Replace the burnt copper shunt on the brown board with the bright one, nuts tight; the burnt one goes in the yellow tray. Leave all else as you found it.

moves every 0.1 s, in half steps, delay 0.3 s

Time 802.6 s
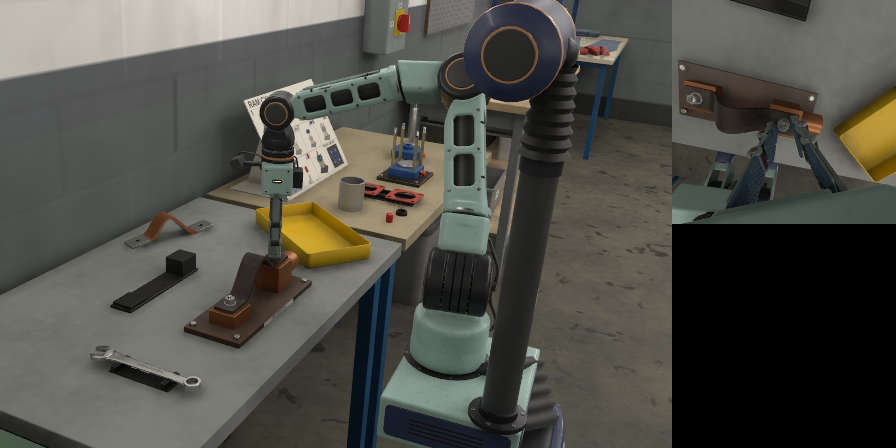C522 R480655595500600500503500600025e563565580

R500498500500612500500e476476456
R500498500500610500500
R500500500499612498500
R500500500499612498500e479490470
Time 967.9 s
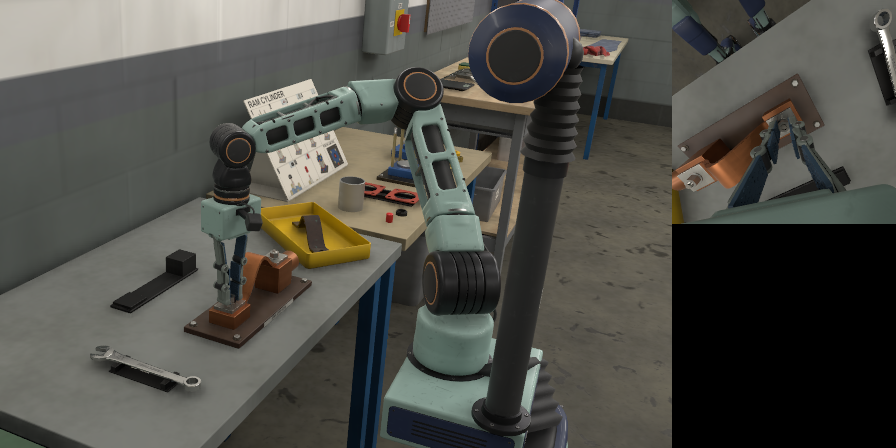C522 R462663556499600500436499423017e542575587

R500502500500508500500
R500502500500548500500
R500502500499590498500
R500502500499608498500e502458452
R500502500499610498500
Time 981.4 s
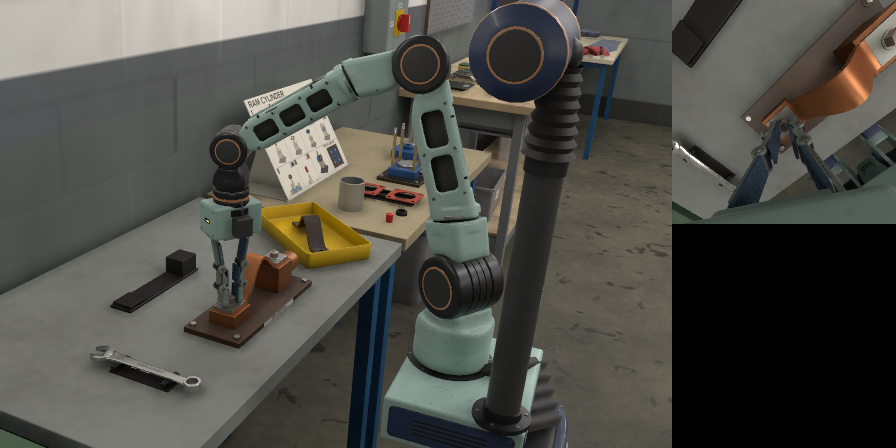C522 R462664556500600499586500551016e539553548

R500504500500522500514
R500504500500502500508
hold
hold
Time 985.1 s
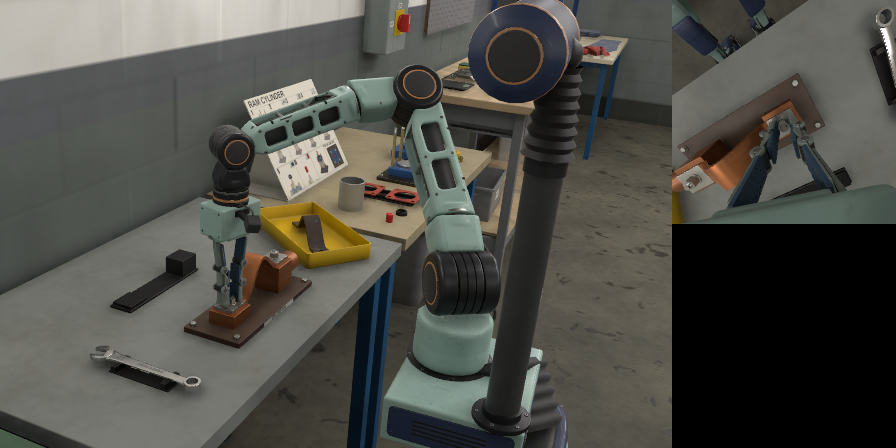C522 R462664556500600500435500424018e542573585

R500502500500614500500
R499502498499612498500
R499502498499612498500e496468448
R499502498502610499500
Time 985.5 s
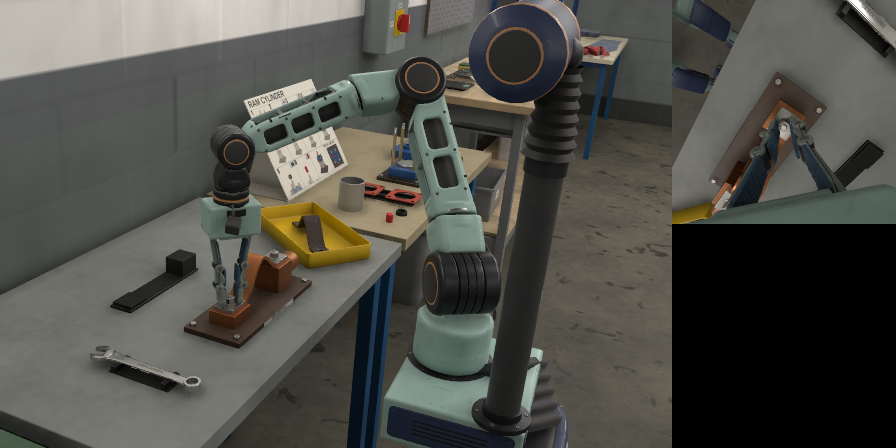C522 R462664557500600500403500478018e542565576

R499502498502610499500
R499502498499612498500
R497504499499612498500e491484461
R497504499499612498500
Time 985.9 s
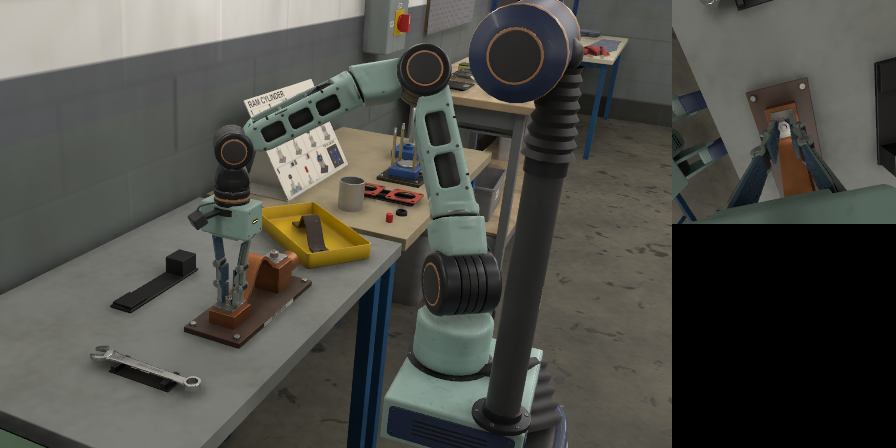C522 R462664557500600499413500549018e542559567

R497504499499612498500
R497504499500610500500e493492472
R498504501500612500500
R498504501499612498500
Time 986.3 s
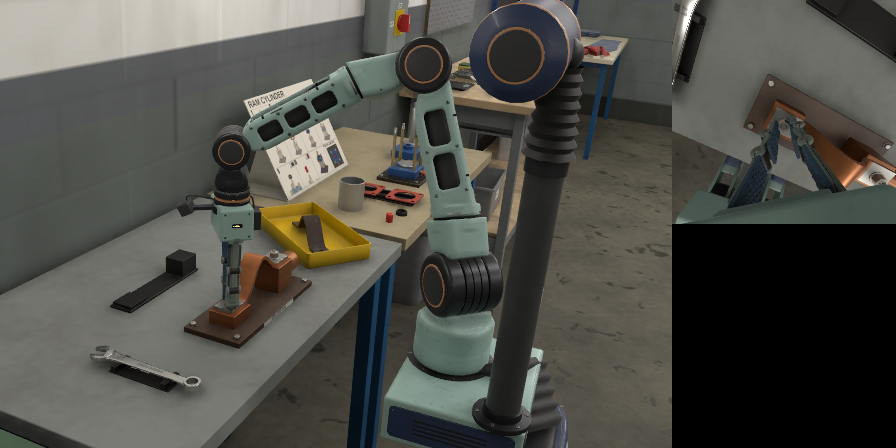C522 R462664556500600500489500599018e540554554

R498504501499610498500
R498504501501610497500
R498504501502612499500
R498504501502612499500e497498488
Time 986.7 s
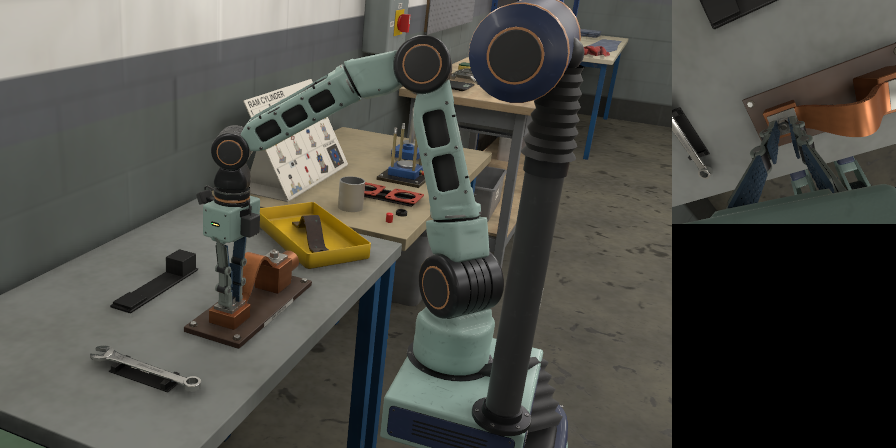C522 R462664556500600499566501575018e539553549

R499504503502610499500
R499504503499590498500
R499504503499568498500
R501504502501548497500
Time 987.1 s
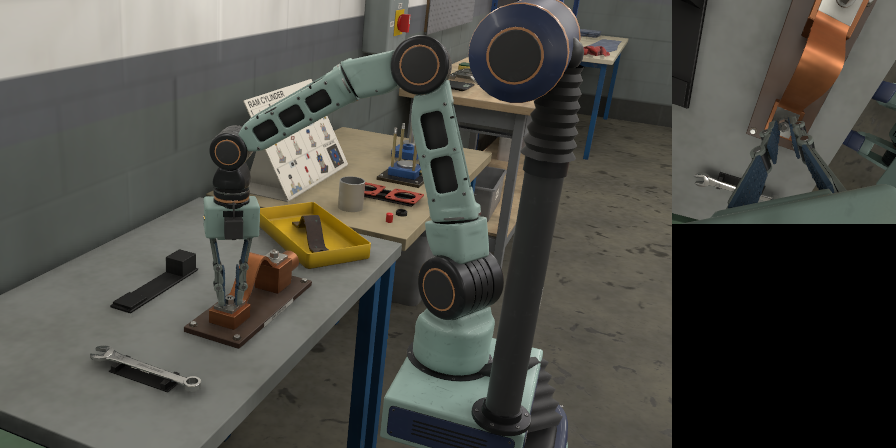C522 R462664556499600500599501512018e538552546

R501504502502530499500
R501504502500514500500
hold
hold
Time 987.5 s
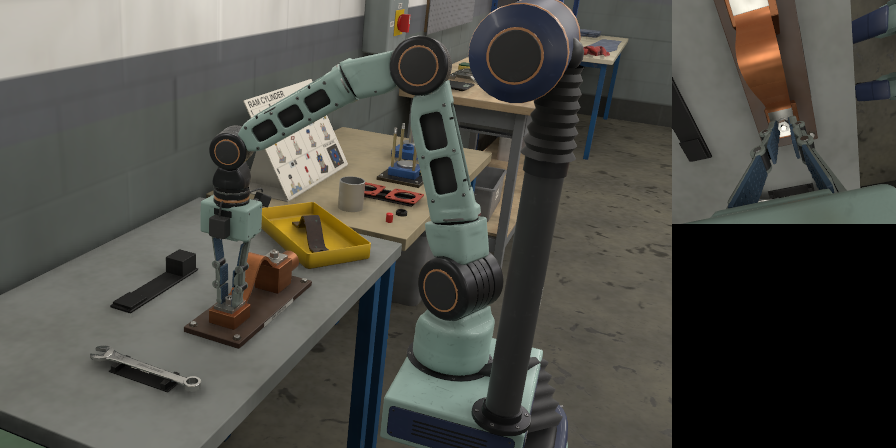C522 R462664556499600499591500458018e538552544

R501504502502498499514
R501504502502498499506
hold
R500502500
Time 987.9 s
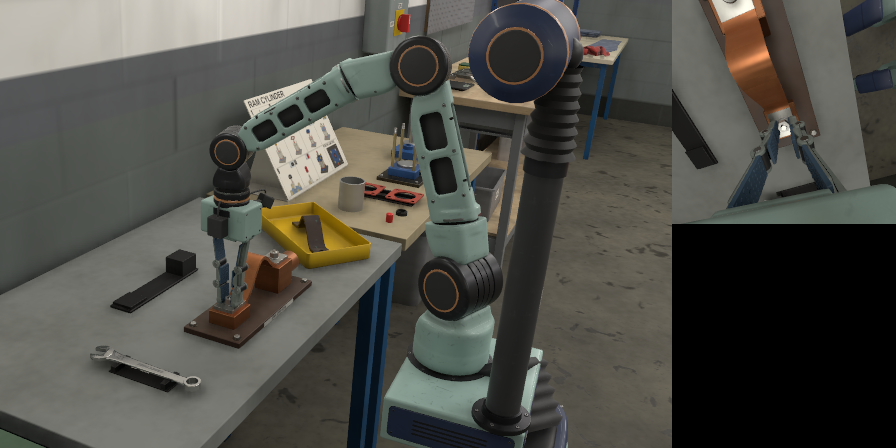C522 R462664556499600499588500452018e538552543

R500492500499498498516
R500476500
R500464500
R502460499
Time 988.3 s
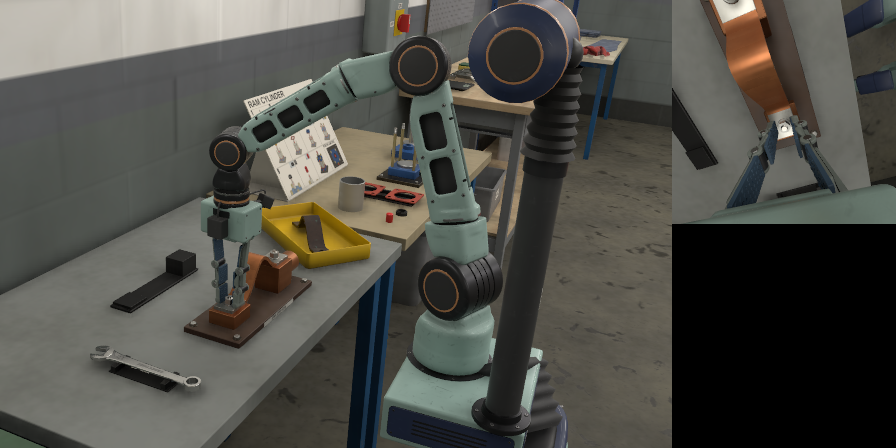C522 R462664556499600500588501452024e538552543

R500468500
hold
hold
hold
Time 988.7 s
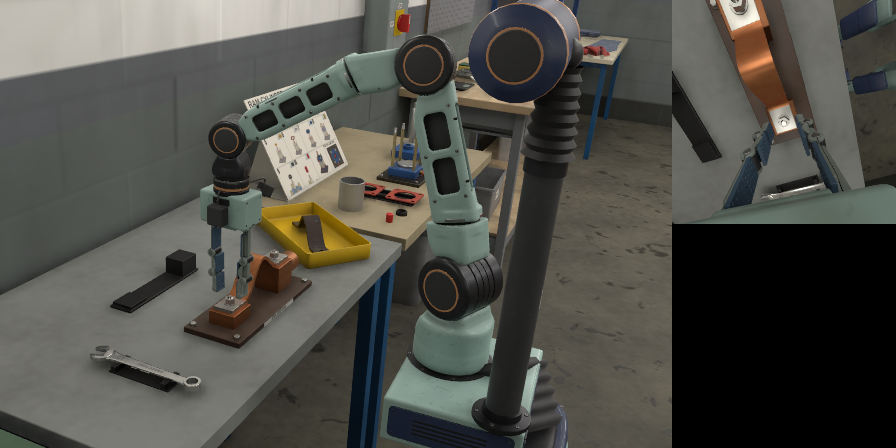C522 R462657556500600500588500453040e540551541

hold
hold
B494503500
B482507500
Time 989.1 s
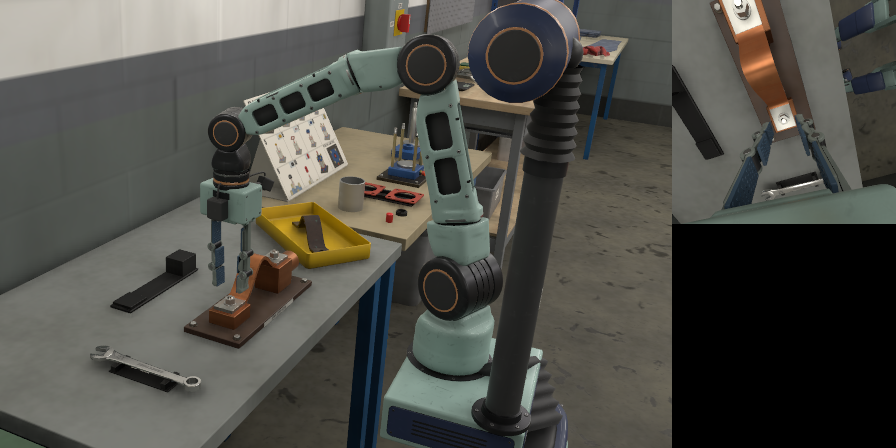C522 R462656556500600500588500453040e541551541

B469512500
B457516501
B449520501
B444522501
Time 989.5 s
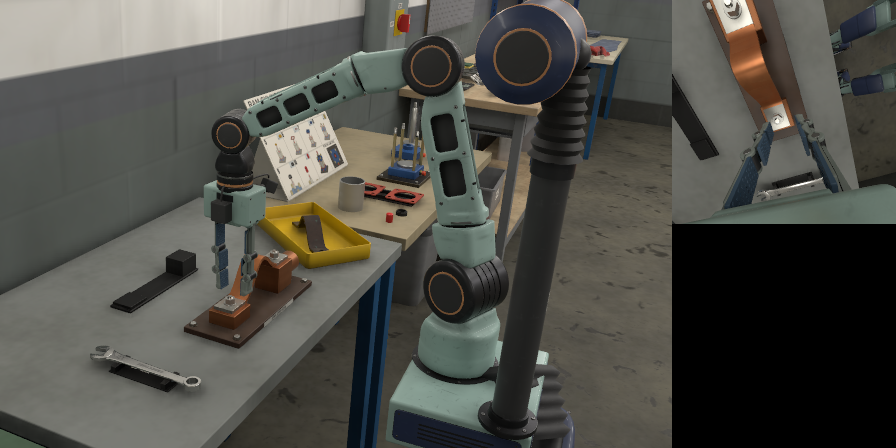C522 R465656553500600499588499453040e543551539

B442522500
B444521500
B450519501
B457517501
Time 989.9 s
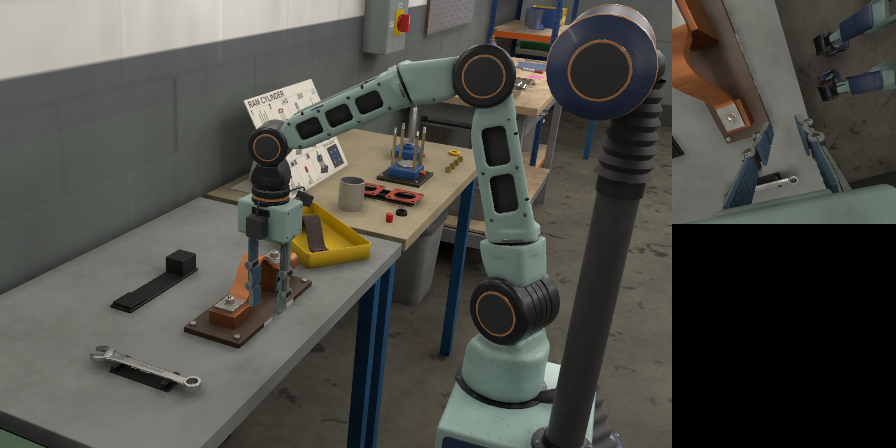C522 R483656536500600500588500453040e560551524

B467513500
B479508500
B492503500
hold
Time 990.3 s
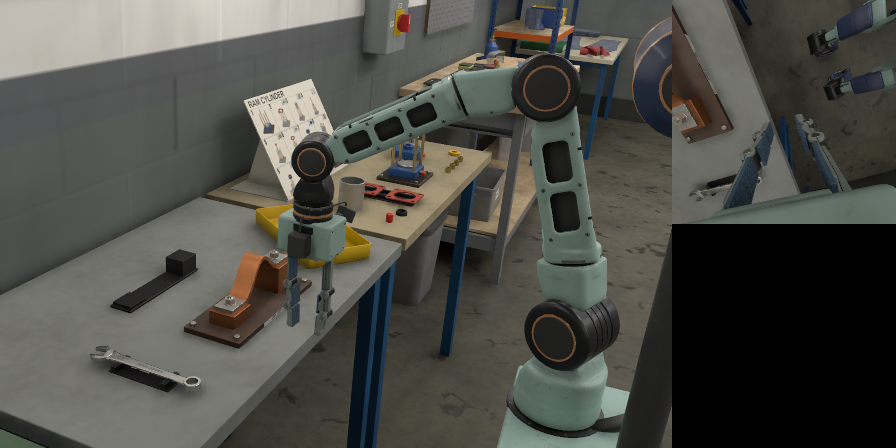C522 R502656520500600500588500453040e580551505

hold
hold
hold
hold
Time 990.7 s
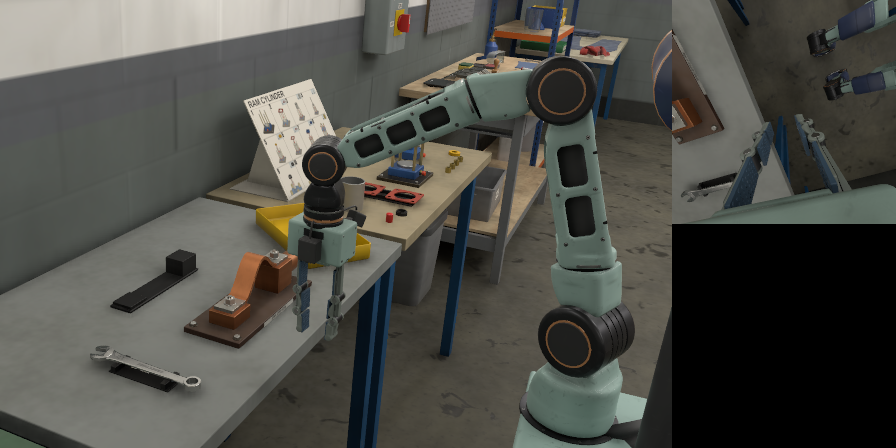C522 R503656519500600500588500453040e582551504

R483500496501494504500
R463500489502488506500
R439500481506480509500
R420500477510474513500
R407500472510472515500
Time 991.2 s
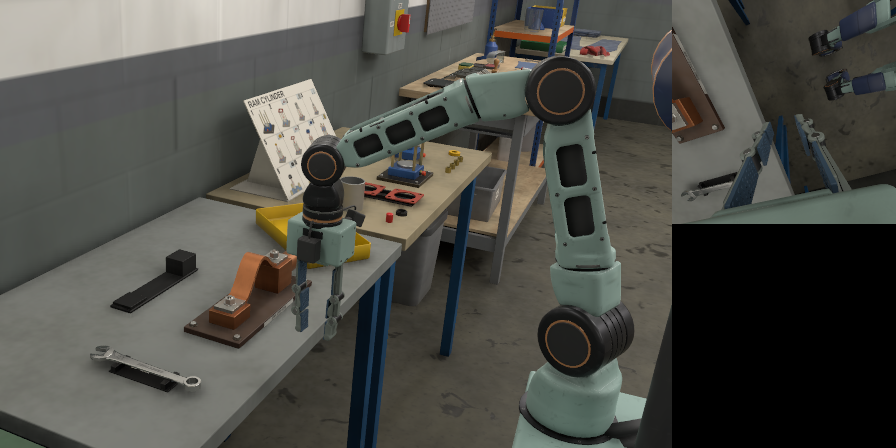C522 R501656519498600500590502456040e580551505

R404500469510470515500
R402500470510468515500
R402502470513468516500
R402506470515470516500
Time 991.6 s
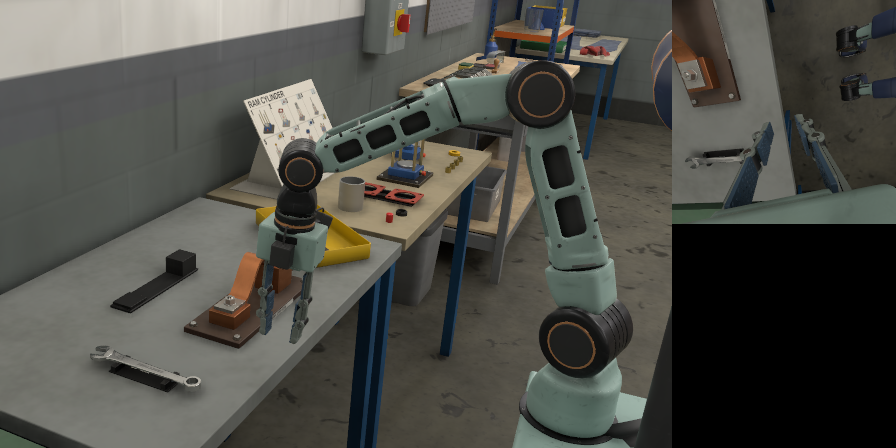C522 R486655514491599505595510471040e574554507

R403512471515470516500e445530502
R409524476515470516500e445534502
R420534482514472514500
R442536488513478510500
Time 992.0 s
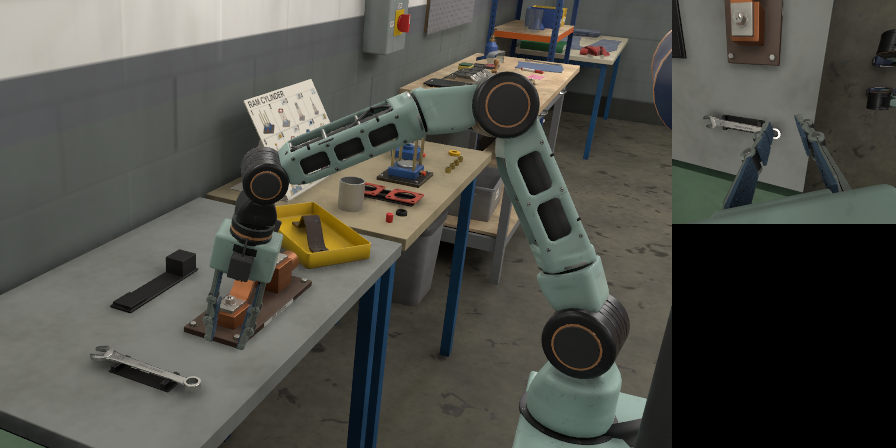C522 R462656507478597511597523498040e558561508

R467532498509480507500
R487518505513464501500
R497506503521442494500
R500500500526430490500
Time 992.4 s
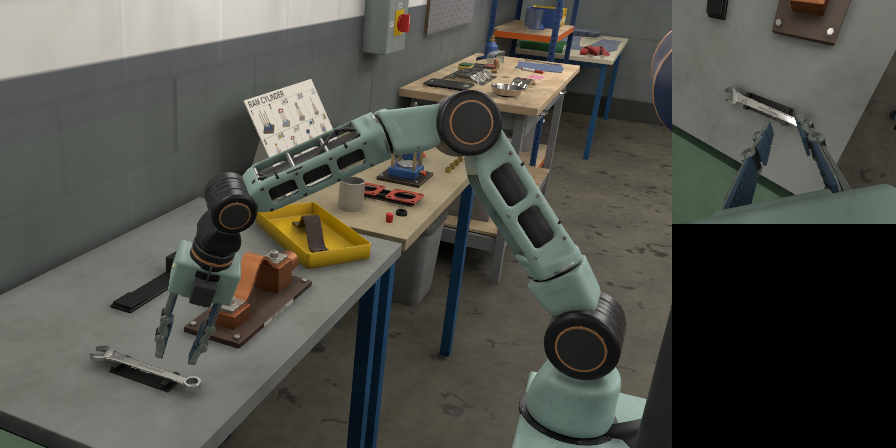C522 R448662503469594515594528517040e550567508

R502500499526430490500
R501500502525430488500e499508524
R501500502523434489500
R498502501514456492500
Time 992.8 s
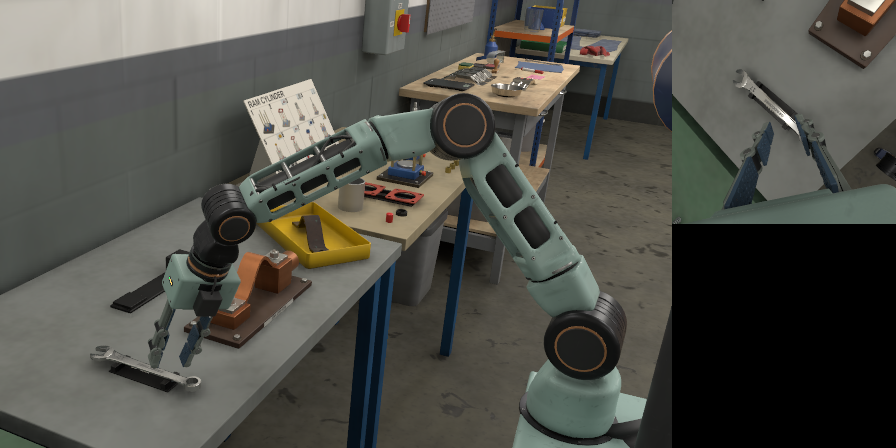C522 R446665504466593516581520555040e549568510

R499504498507478497500
R498504501506488498500
R499504503504490499500
hold
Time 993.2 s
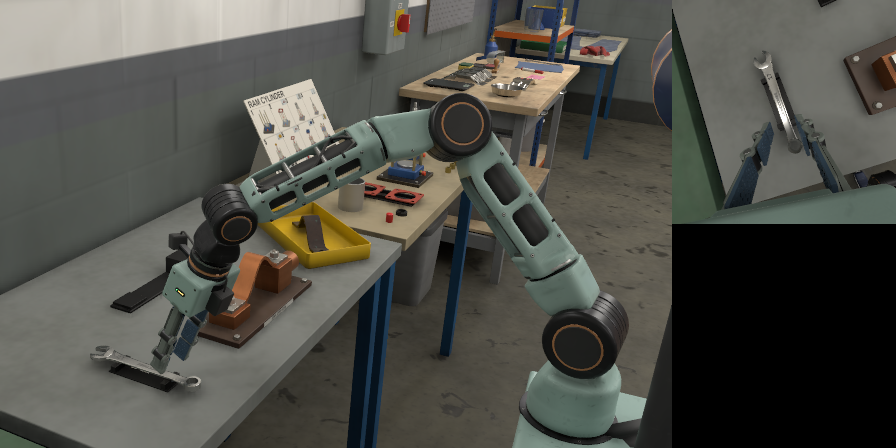C522 R446665504466593516548503587040e549570514

hold
R500500500500500500500
hold
R498502501
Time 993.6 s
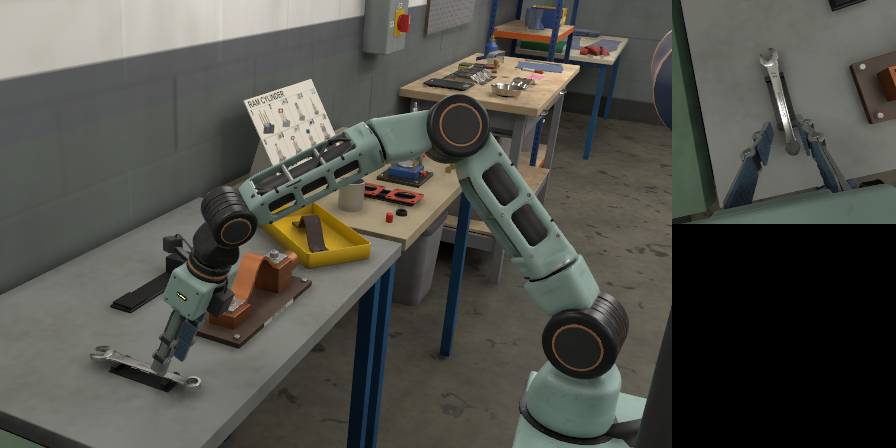C522 R446666504466593516543500590040e548570514

R491508506
R483518511500498500500
R482526514
R481528512
R484526508
R490526506
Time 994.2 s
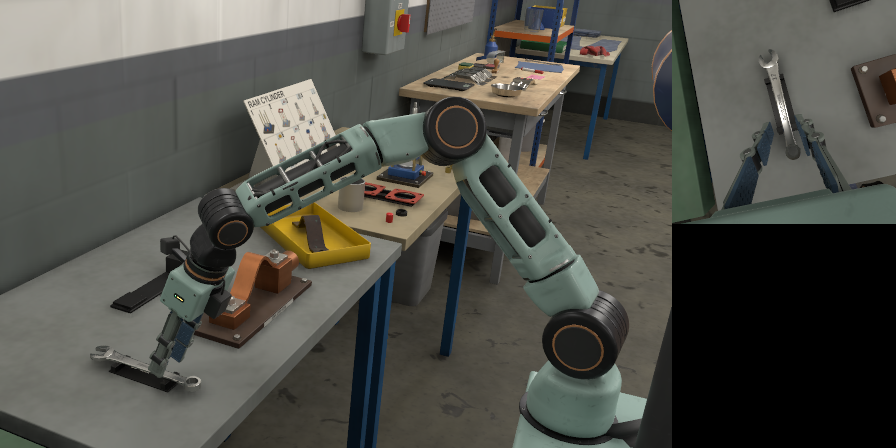C522 R444667505466593516543500591040e547572515

hold
R500504500
hold
hold
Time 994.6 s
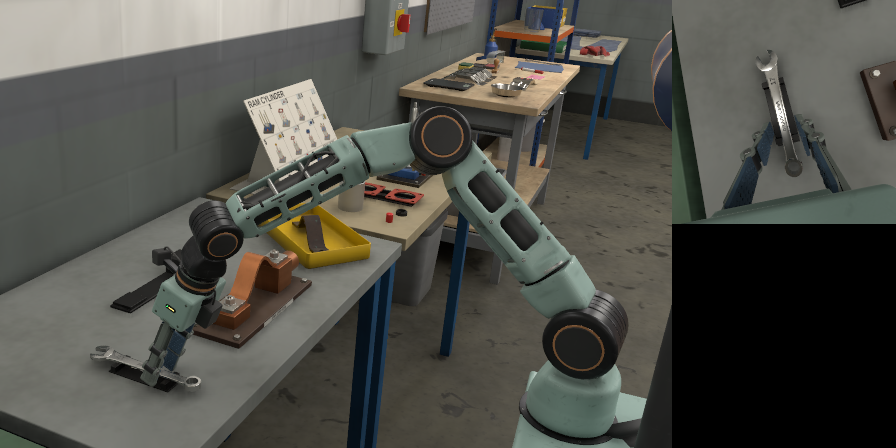C522 R440674508466593516542500591040e543576516

R498500501500500500460
hold
hold
hold
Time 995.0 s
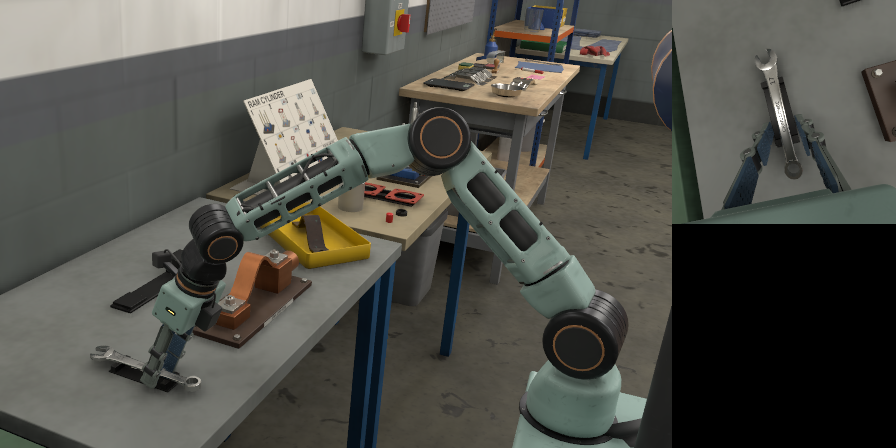C522 R440674508466593516542500591040e543576516

hold
hold
hold
hold
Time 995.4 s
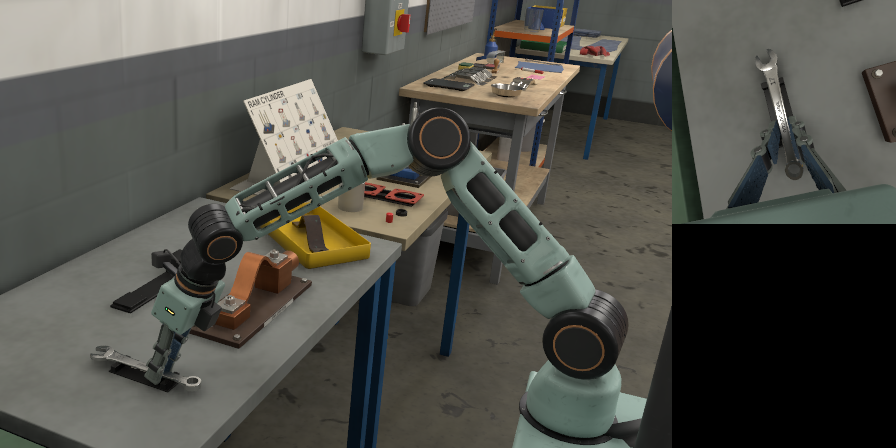C522 R440674508466593516542500591017e543576516

R502484499
R505466502
R524448512500504500500
R546442523500506500500e550460506
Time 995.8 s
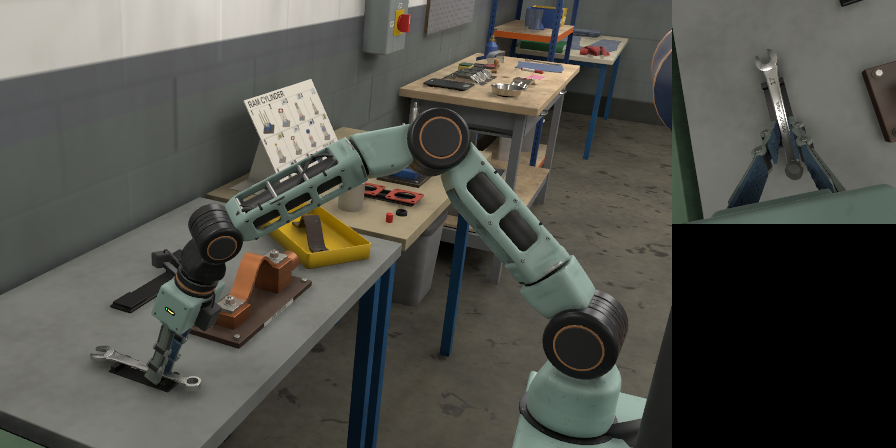C522 R440673508466593515542500591016e543575516

R566446532500508500500e566452509
R580458540499510498500
R588470543499510498500
R591476546501510497500
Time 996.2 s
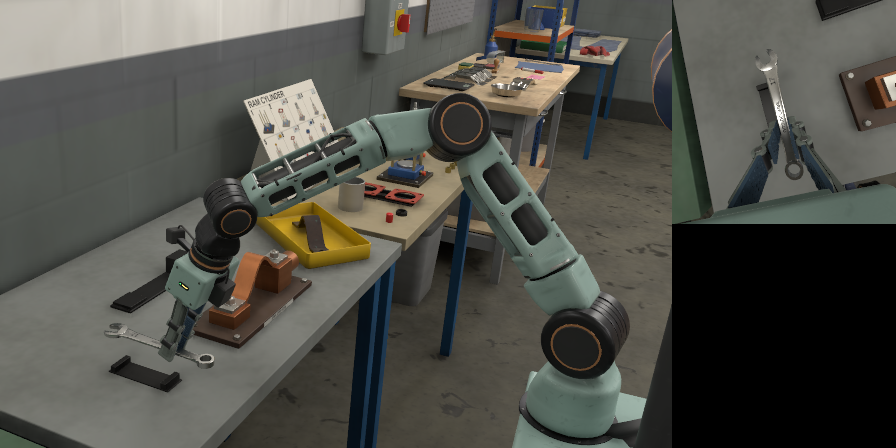C522 R449662512466593517545500589016e553567517

R591484546501510497500
R591488546500510500500
R593494545500510500500
R590500544499510498500
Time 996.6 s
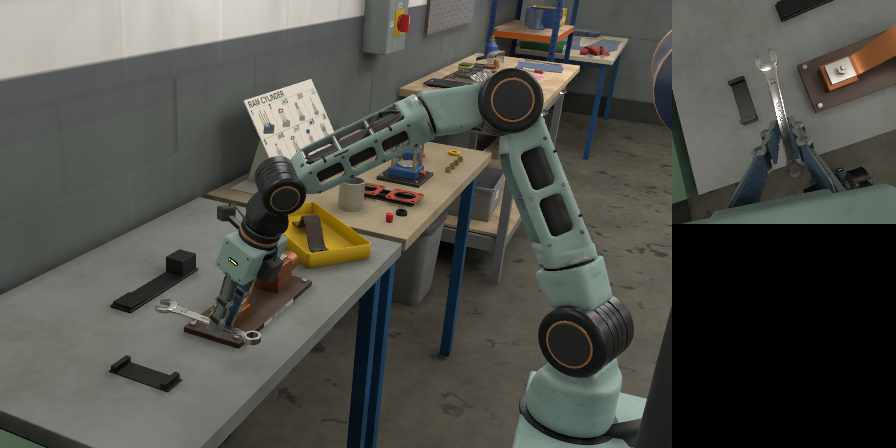C522 R466657520468593519551500586016e567559515

R583512541501510497500
R572522536501508497500
R547528522500506500500
R522528513500504500500
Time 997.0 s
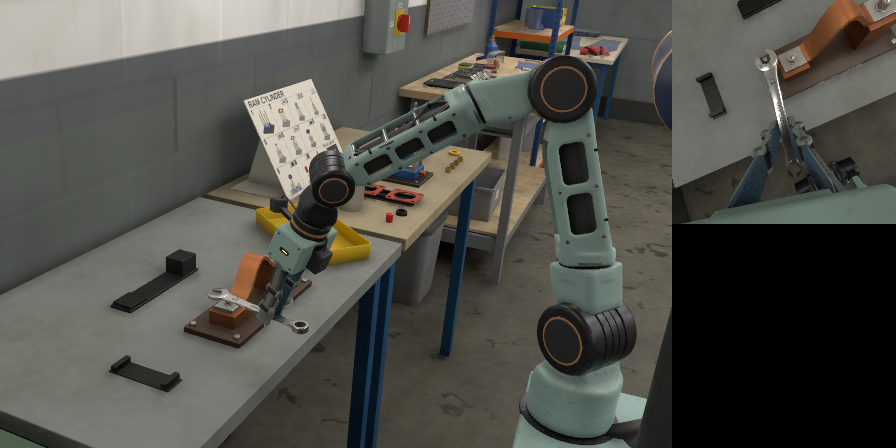C522 R486656530469593521557500582016e583551508

R509518505
hold
hold
hold
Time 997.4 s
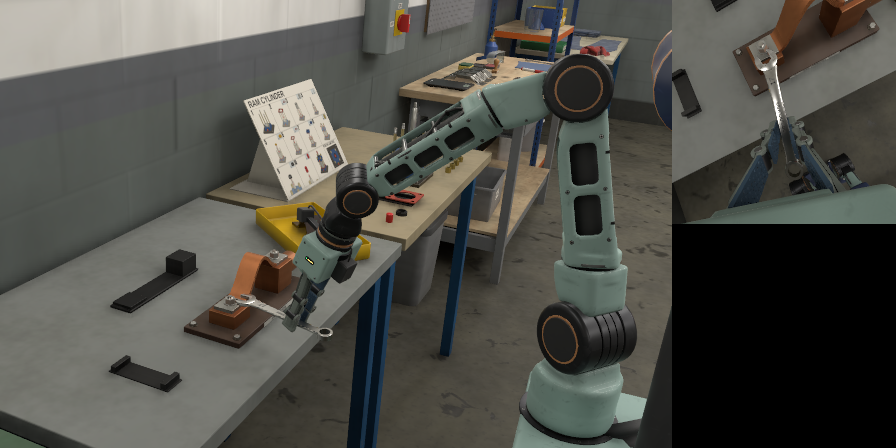C522 R495662534470593522560500580016e588550504

R497502508500498500500
R492506514500496500500
R489506515
R484502513
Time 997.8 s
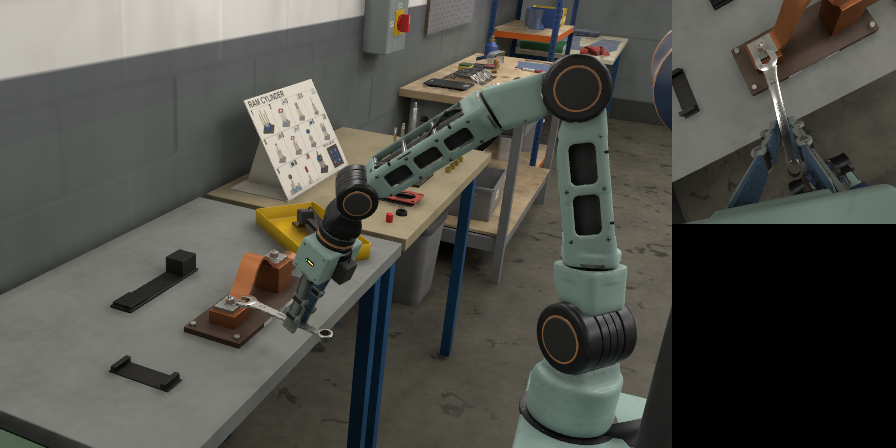C522 R495662534470593522560500580016e588550504

R482500509e490508523
R480500508
R479498506501498502500
R483498505
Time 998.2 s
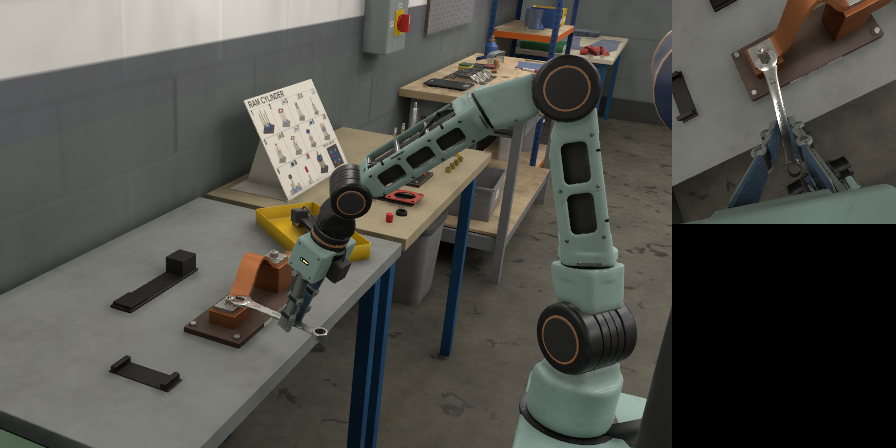C522 R492664537470593522559500581016e585551508

R487498499501504502500
R491500493501506502500
R495498493500504500500
hold
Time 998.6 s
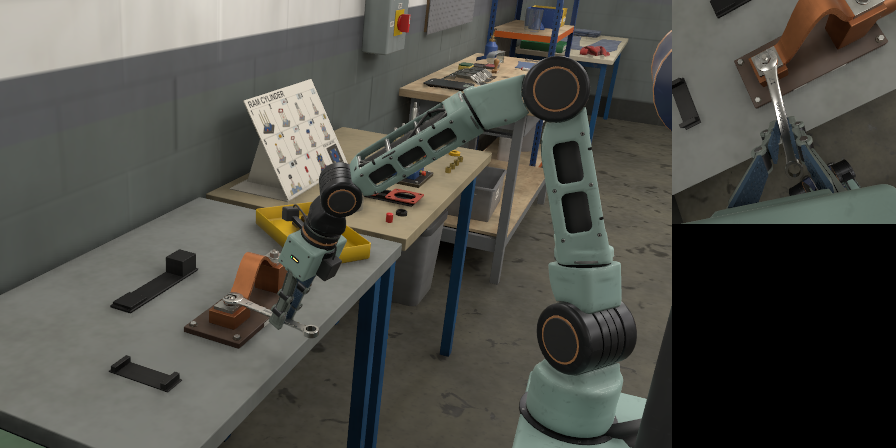C522 R488664538470593523560500580016e582553512

hold
R499500498
R497500497501502502500
R487500484501516502500
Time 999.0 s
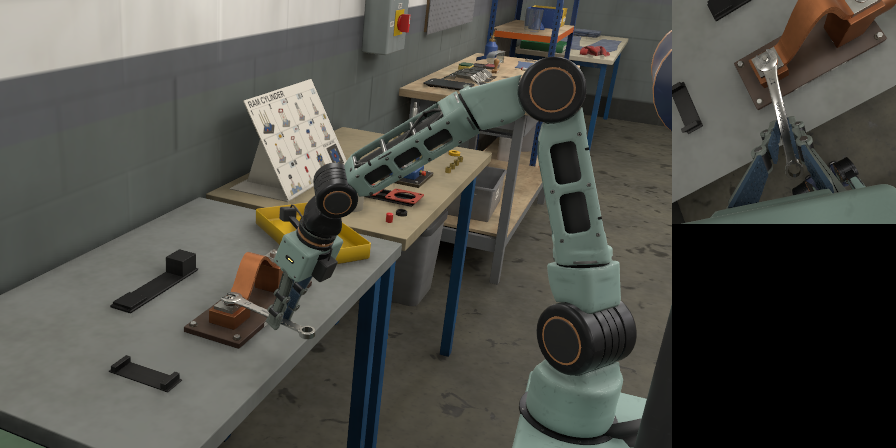C522 R487663538471593523562500578016e582553512

R475500473500530500500
R467500470500536500500
R465500471500534500500
R462500474499534503500
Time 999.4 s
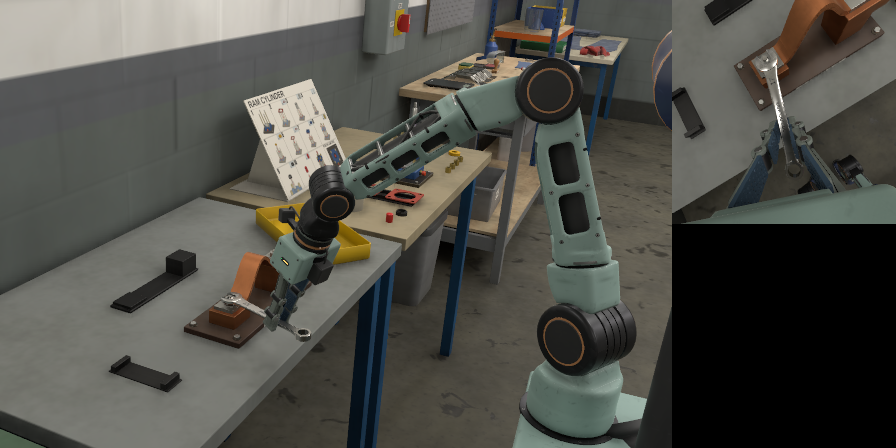C522 R485663535473593526569500572016e580553511

R458500476499536503500
R455500479499534503500
R454502481499534503500
R452502487499534503500
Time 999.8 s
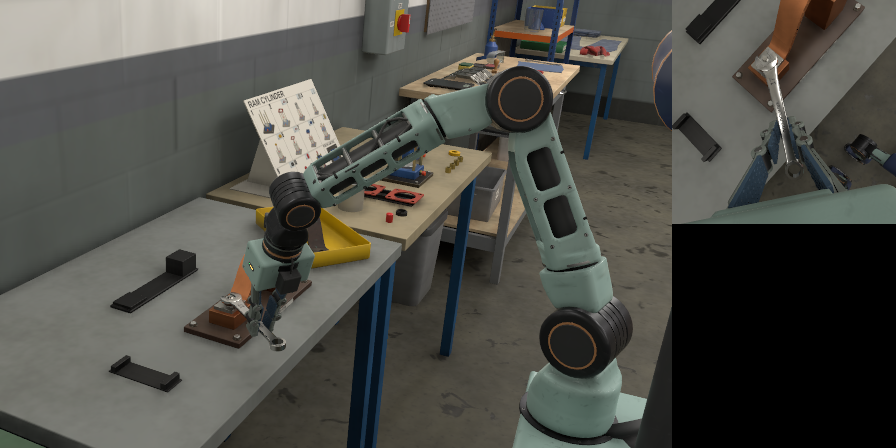C522 R478663530482593534587499549016e569557510

R449502490500534504500e441538504
R446502493500534504500
R445502498500534504500
R445502502500534504500
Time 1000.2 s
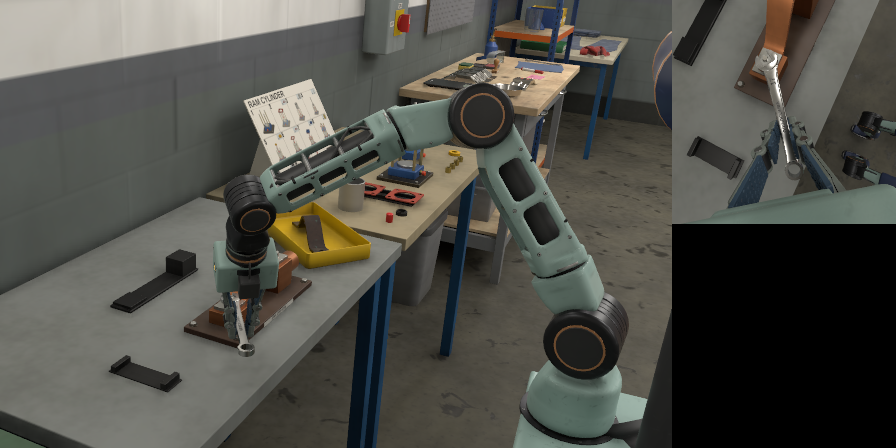C522 R469663526494593537598498522016e555564509

R444502505500534506500
R442502510500534506500
R446502515500530506500
R460502513500518506500
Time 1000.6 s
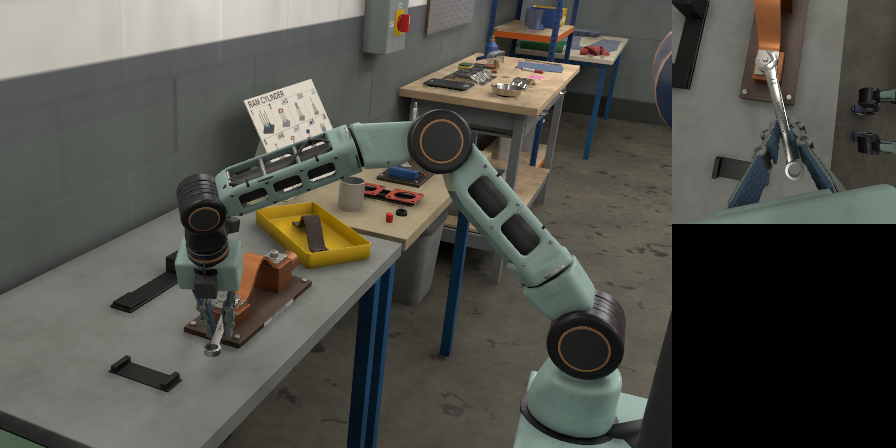C522 R460663525505592538600497492016e542574508

R476504509
hold
hold
R491502506500494504500
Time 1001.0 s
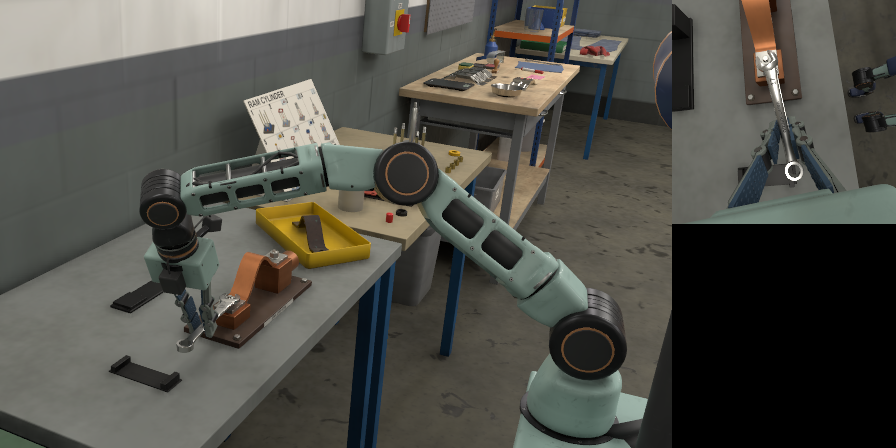C522 R454663526513592536596498472016e531586506

R501502502500492504500
R508502499500490504500
R513500495499490503500
R510498492
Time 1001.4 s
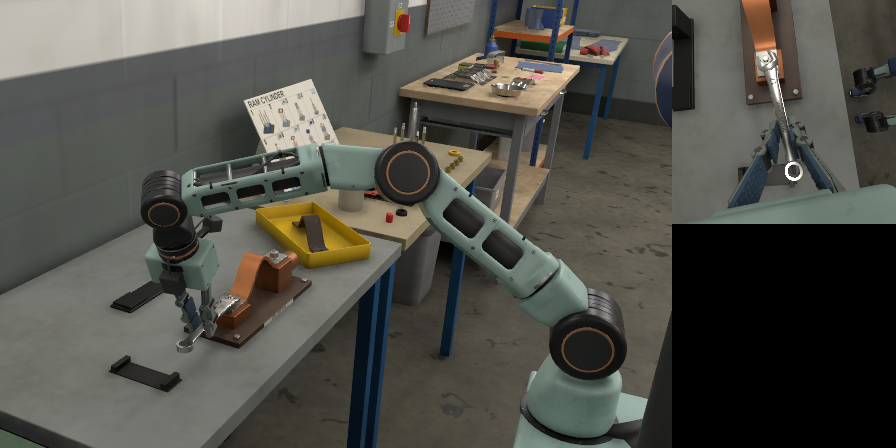C522 R454663526512592536596498472016e531585506

R505498491
R503500486
R503500480
R502500478
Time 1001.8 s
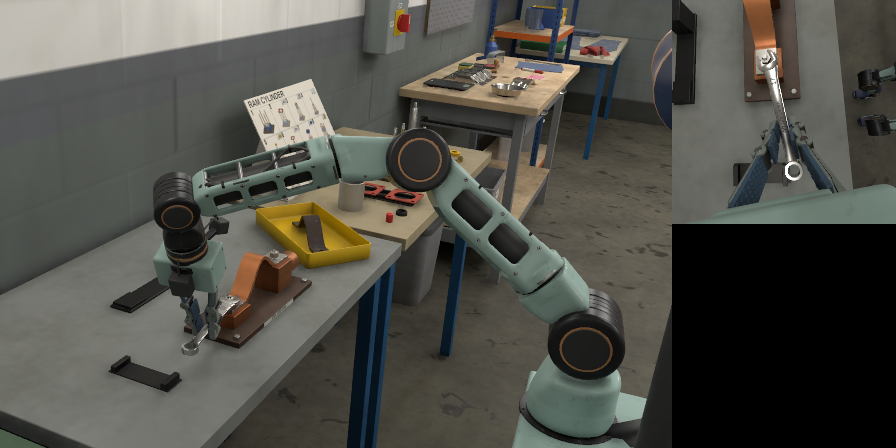C522 R456664525508593537597500477016e535580506

R505500479500498500500
R520498486500486500500
R538498492500472500500
R547496499500466500500e556448517
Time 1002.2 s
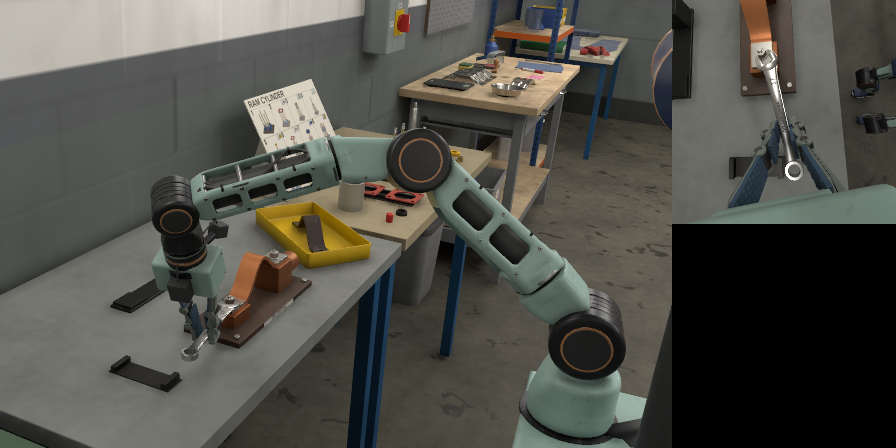C522 R456664521509593537597500477016e535580505

R548498501500466500500
R545498504499466498500
R543498507499466498500
R544498509499466498500
